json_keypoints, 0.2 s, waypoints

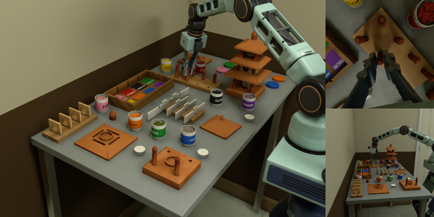R 645 -347 66, 15 -7 -99, -46 -89 0, 15. Base. Camera -94 974 748, 47 -72 -51, -82 -56 4
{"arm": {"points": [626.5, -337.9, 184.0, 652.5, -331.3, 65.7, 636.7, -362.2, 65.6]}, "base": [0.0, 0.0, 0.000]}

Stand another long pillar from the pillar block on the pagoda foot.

{"arm": {"points": [626.1, -334.9, 241.5, 651.4, -330.0, 123.3, 637.5, -357.6, 123.2]}, "base": [-0.3, 0.2, -0.001]}
